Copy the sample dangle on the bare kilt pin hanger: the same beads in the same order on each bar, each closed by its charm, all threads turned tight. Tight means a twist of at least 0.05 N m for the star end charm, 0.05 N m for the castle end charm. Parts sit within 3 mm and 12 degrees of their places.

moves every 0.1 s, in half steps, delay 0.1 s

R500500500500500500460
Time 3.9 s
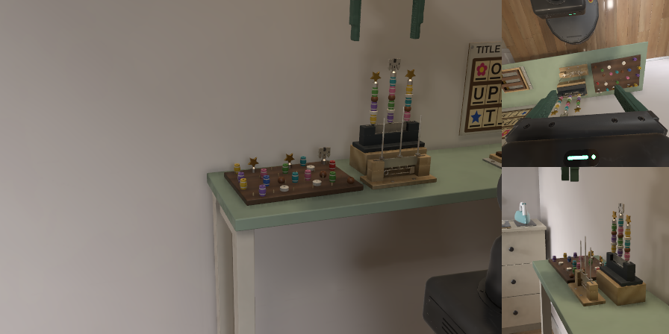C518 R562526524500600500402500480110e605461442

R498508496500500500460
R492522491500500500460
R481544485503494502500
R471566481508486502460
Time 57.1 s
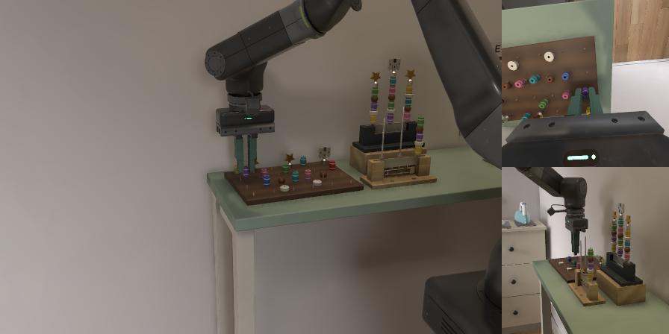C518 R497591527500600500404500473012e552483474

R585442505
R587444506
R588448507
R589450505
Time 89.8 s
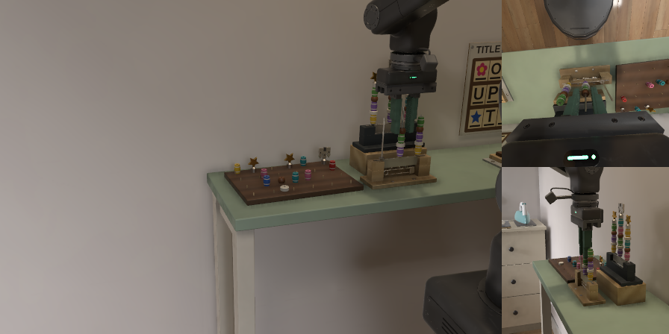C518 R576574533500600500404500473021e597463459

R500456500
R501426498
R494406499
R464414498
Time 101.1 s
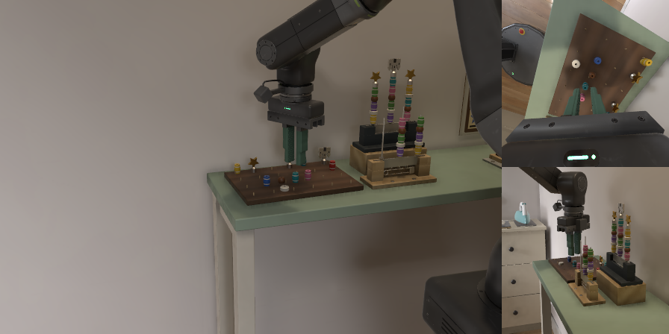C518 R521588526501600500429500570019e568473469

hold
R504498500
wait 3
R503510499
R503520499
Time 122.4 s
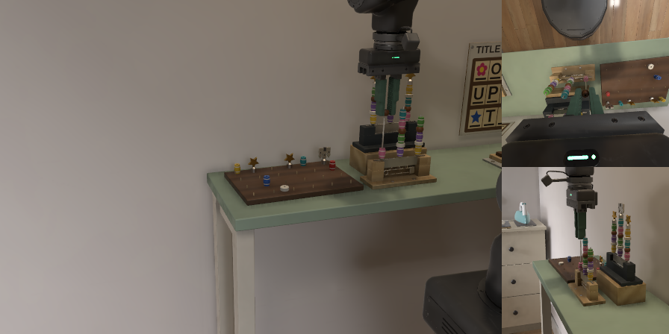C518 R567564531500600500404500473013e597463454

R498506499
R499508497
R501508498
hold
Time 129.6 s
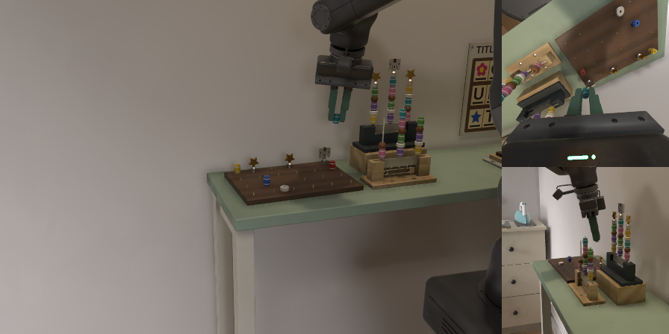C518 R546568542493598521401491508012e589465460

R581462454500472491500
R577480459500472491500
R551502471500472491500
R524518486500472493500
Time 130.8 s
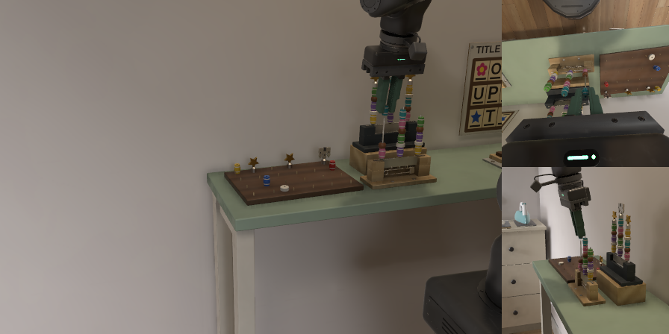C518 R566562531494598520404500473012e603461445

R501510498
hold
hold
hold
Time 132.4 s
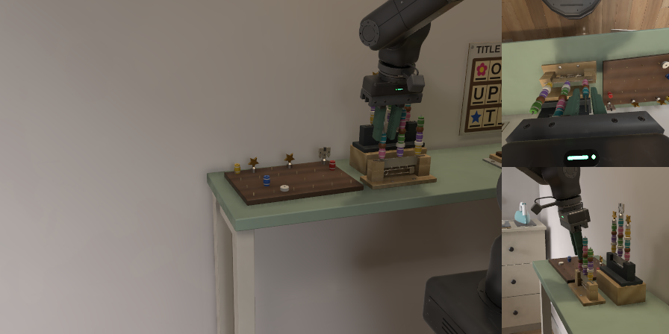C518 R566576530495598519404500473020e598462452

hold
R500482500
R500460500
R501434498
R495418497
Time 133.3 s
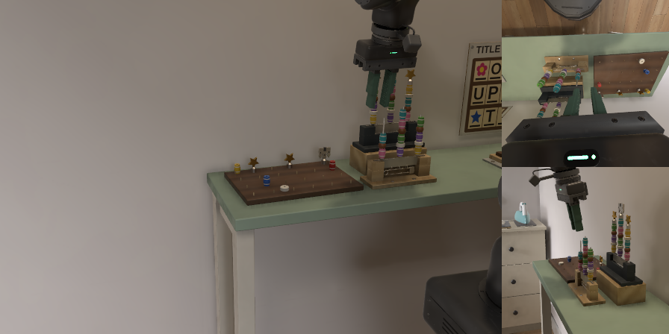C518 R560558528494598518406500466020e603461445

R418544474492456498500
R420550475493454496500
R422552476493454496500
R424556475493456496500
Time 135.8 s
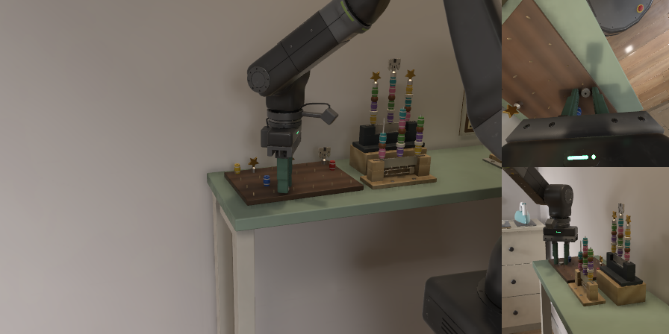C518 R515598515500600500475500403025e562475467

hold
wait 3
R503482499
R508462502502502501500
R533448510502510501500
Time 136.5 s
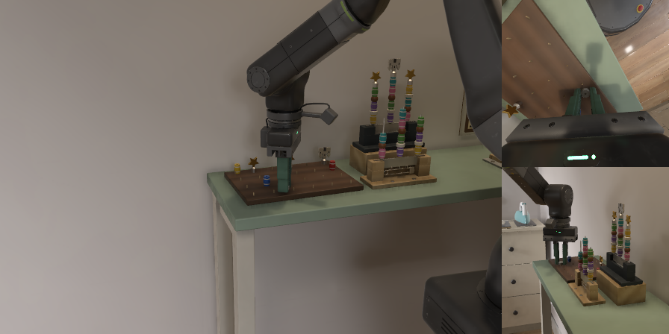C518 R515596515500600500476500403016e562475467

R560442516500520500500
R573440521498532499500
R573442521499542497500
R573442521501546498500
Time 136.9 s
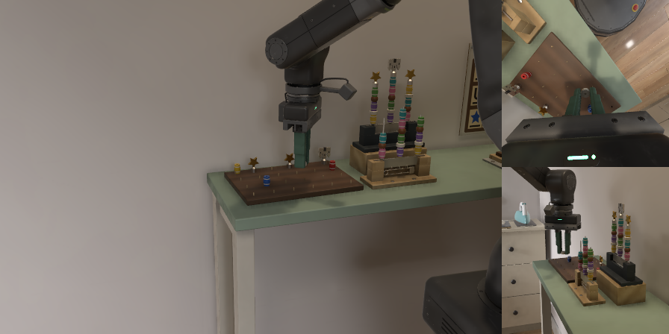C518 R526584518500600500461500408016e574469463

R575444522500546500500
R577446523500544500500
R578446524501544498500
R578450524501544498500
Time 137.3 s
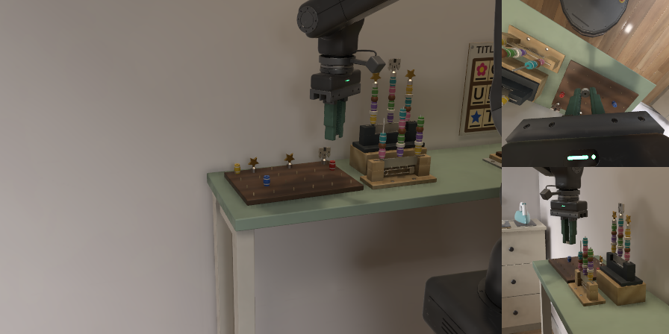C518 R542572523500600500432500427016e587465458

R580454525500546500500
R580466525498546499500
R575482522499544497500
R549502514501534498500
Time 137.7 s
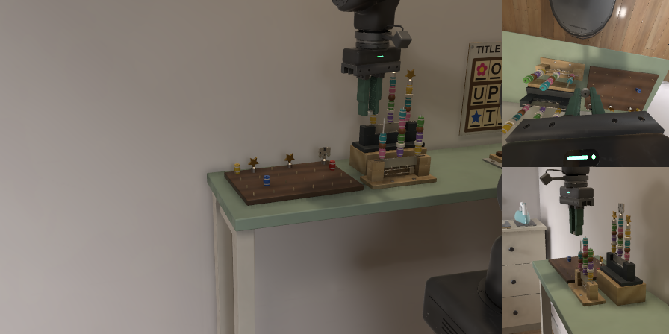C518 R559562529500600500411499455016e596463454

R522516506500524500500
R508514502500514500500
hold
hold
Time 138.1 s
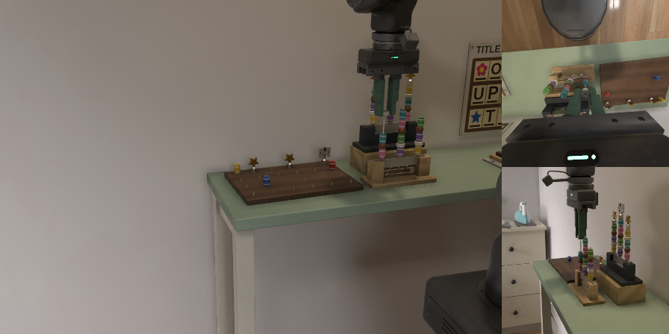C518 R566564531500600500404500473016e597463455

hold
hold
R501504498
R501508498
R500510500
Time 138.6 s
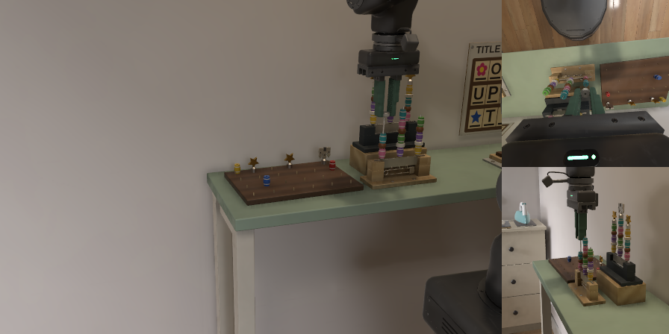C518 R566565531500600500404500473016e597463455

R500508500
hold
hold
hold
R500518500
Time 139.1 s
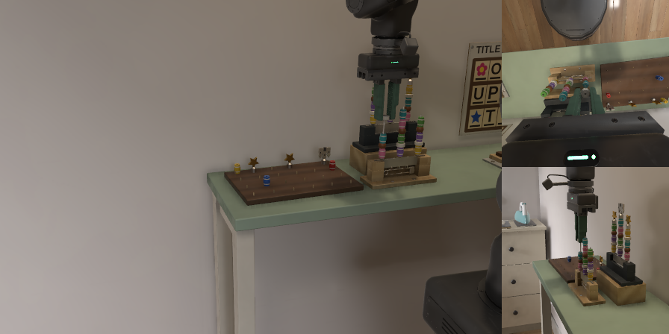C518 R566566531500600500404500473016e596463456

R501536498500500500510
R501534498500500500508
R501520498
R500508500
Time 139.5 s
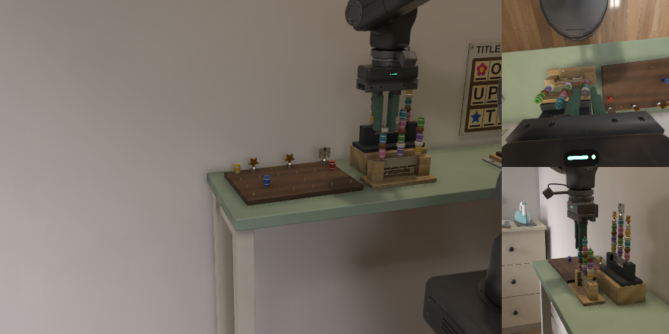C518 R566572531500600500404500473026e595463458

hold
hold
hold
hold
R501482498
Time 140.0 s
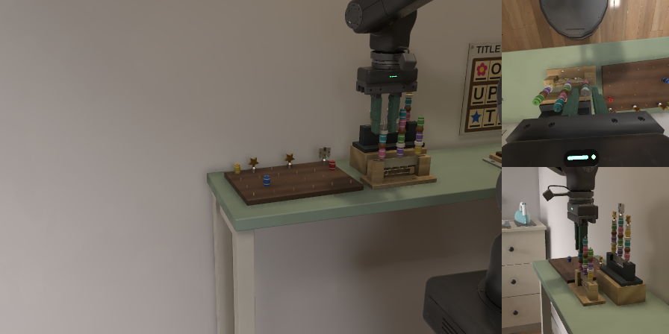C518 R566573531500600500404500473024e594464459

R501460498
R498432499
R490420501500502500497
R456454505500512500500
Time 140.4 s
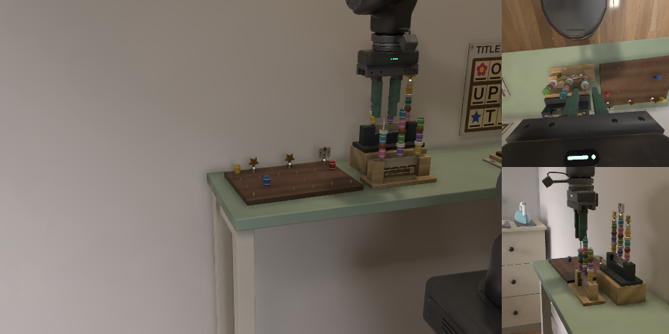C518 R566562531500600500404500474024e597463455

R419500509499524502500
R402526511499540506500
R402532511500554509500
R404534512500558509500
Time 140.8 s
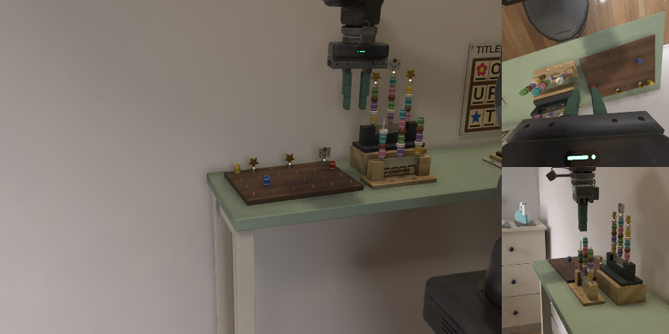C518 R546563533497600500400497503021e589465460

R404536512502558508500
R404538512504560509500
R405538513504560509500
R407538514504558509500
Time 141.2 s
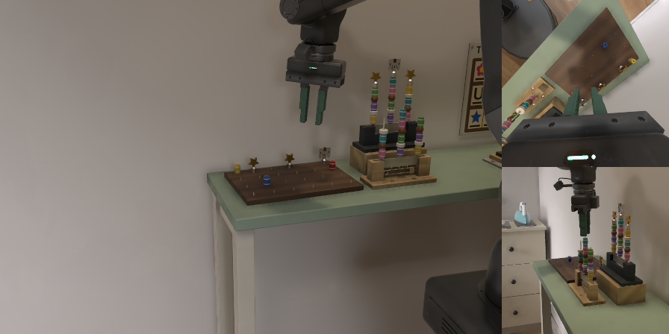C518 R527570536493600504409492541021e580468466

R407538514505558507500
R409540515507558508500
R410542513507560508500
R415542511508560507500
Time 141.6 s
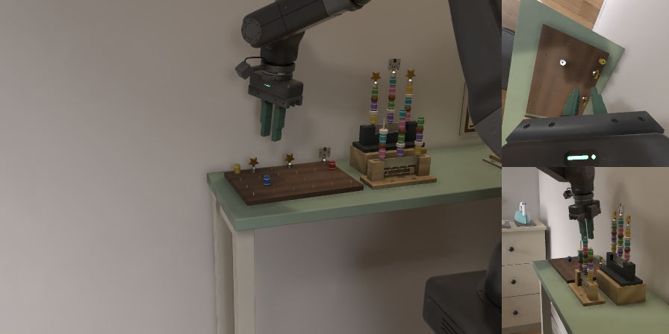C518 R506579539491599511436486575021e566474471

R424540512509556505500
R448530510507546504500
R471520506505534503500
R489510503
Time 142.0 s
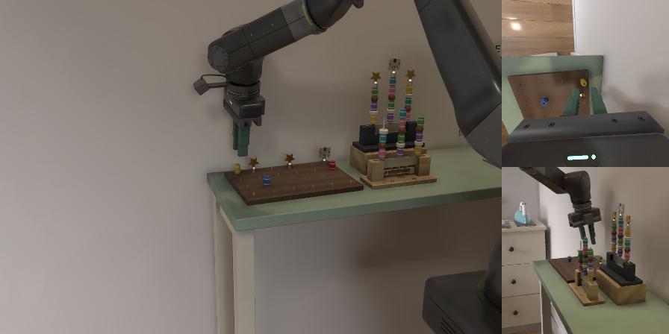C518 R492587541494598519469481593021e553482474

R498502499502504501500
hold
hold
hold
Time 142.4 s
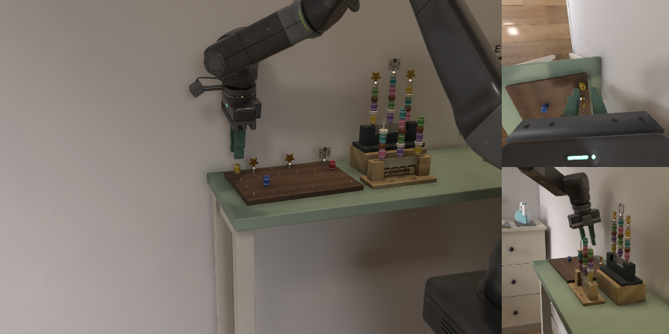C518 R491588541495598520473479594021e551483475

hold
hold
R504498500
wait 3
R501508498
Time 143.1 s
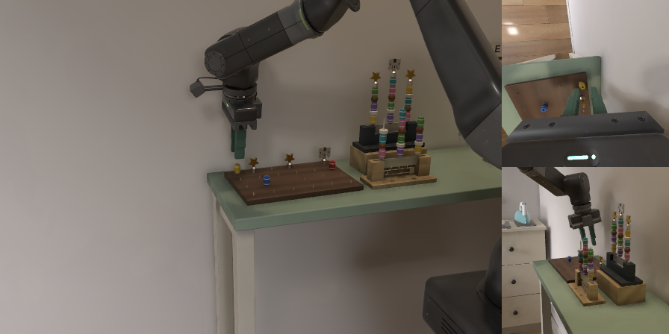C518 R491588542495598520473479594021e552483475

R499520497
R501530498
R503530499
R503520499
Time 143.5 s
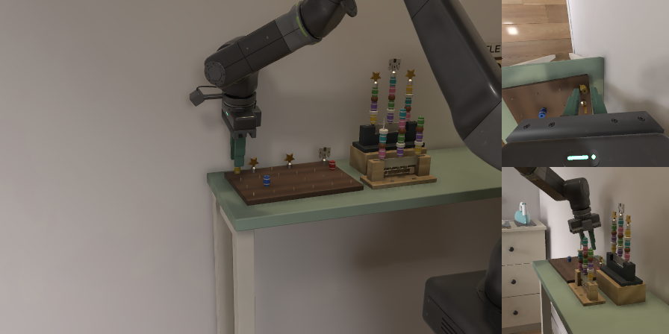C518 R491593541495598520473480594021e550485476

R501510498500500500488
R501504498
R503502499
hold
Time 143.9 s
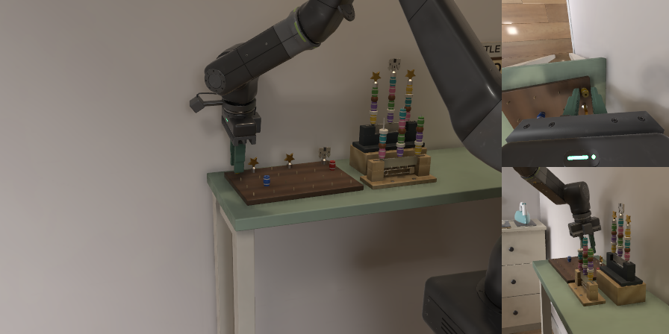C518 R491595541495598520473480594021e548486476

hold
hold
R501498498
R501498498499500502497
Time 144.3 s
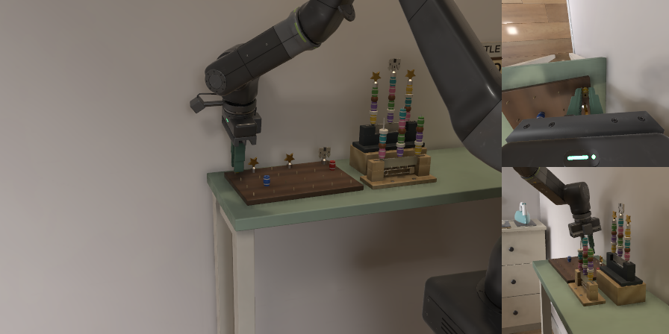C518 R491596542495598520473480594012e548486477

R501498498499500502505
hold
hold
R503480499
R503458499
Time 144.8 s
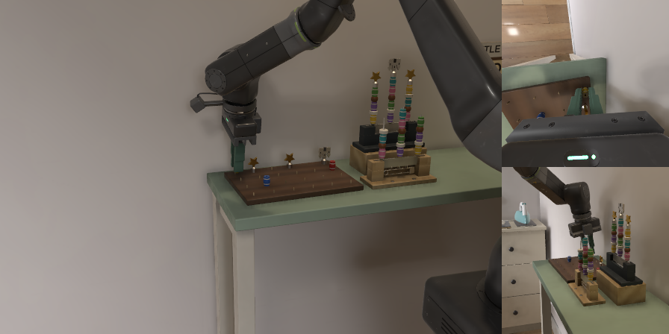C518 R491595541494598519473480594012e549486477

R504428498500490500500
R507412495498478499500
R540422491495464497500
R576444488493454496500
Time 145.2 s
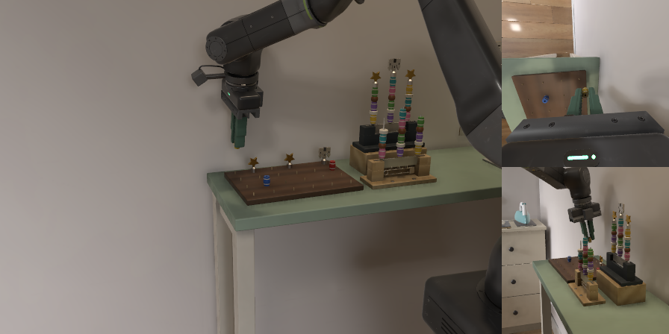C518 R492580541493598518462481591012e554481473

R593456486495450497500
R594460485495450497500
R595464483494448494500
R597466484495448493500
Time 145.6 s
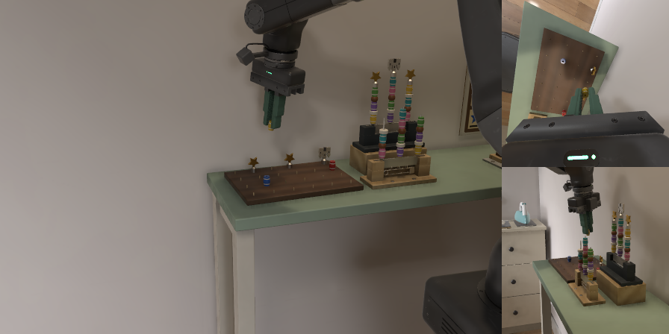C518 R512570538489599510431485571012e570472469

R598466485495450493500
R601466484495450493500
R600468486497448494500
R600472486498448492500
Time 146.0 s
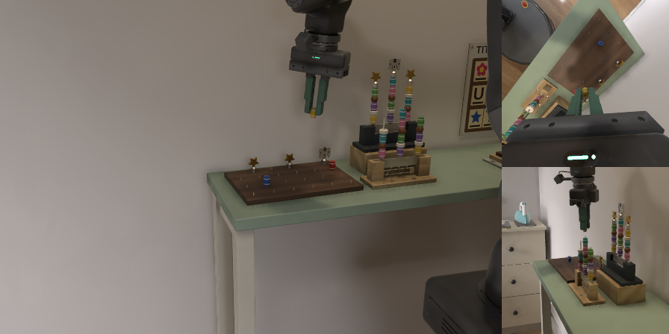C518 R533563535491600503408491539012e583466463

R603476485498450492500
R602480487498450492500
R599490488500450491500
R589504489500450491500
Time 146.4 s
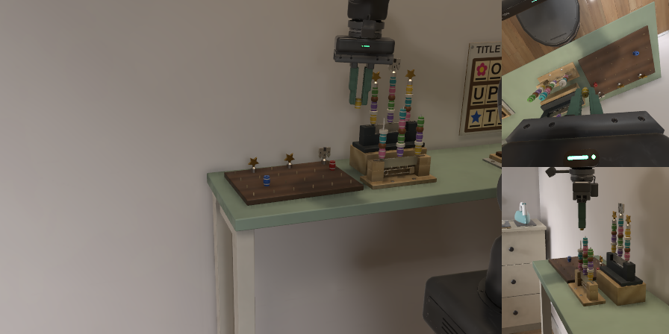C518 R558558532496600500400496496012e596463455

R560516493500460493500
R530522496501472494500
R510516499502484497500
R503504499
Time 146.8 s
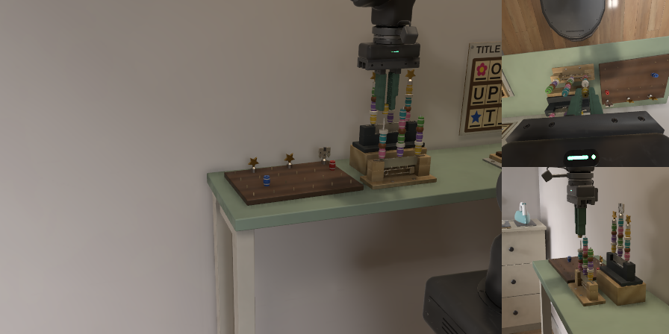C518 R567562530500600500403500474012e598462454

hold
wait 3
R500500500
R498500499
R498500499
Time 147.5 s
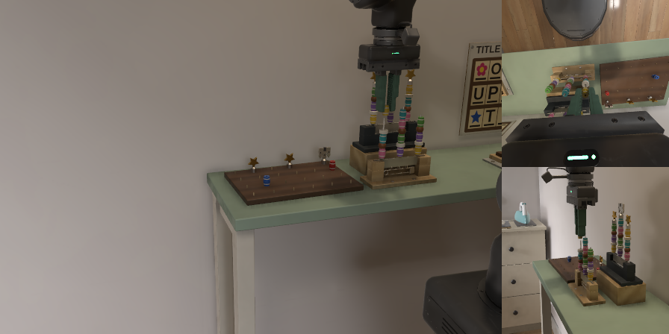C518 R566562531500600500404500473012e598462454

R500500500
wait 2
R501500498
R501504498
R501508498
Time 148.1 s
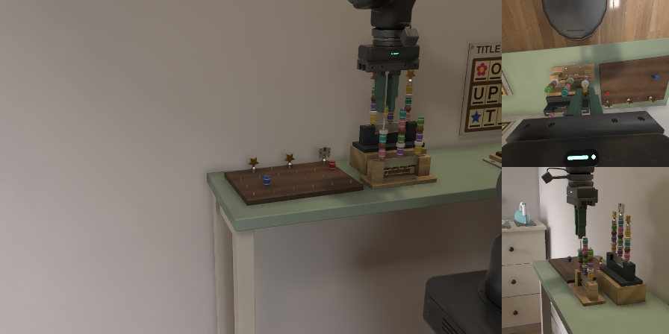C518 R566562531500600500404500473012e597463454

R501510498
R501508498
R501500498
hold
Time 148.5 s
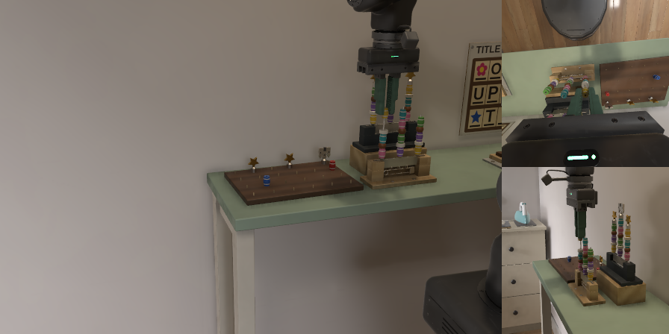C518 R566563530500600500404500473012e597463454

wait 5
R502498501
R502496501
hold
hold
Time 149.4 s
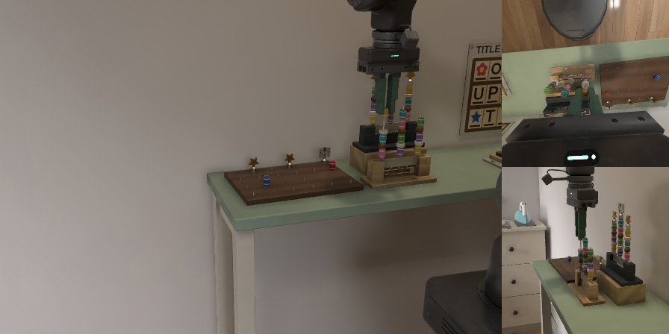C518 R566563531500600500404500473012e597463454

R500502500
R501508498
hold
hold
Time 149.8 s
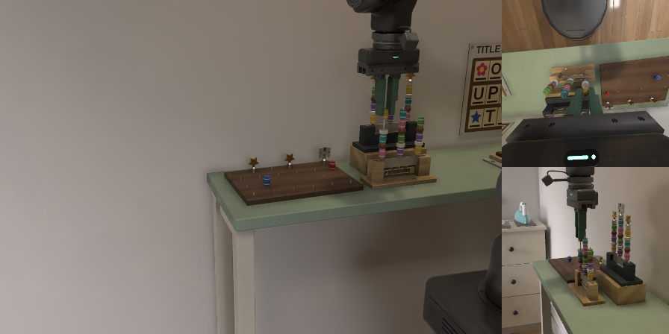C518 R566564531500600500404500473012e597463455

hold
hold
R500514500
R500526500500500500510
R500524500500500500508
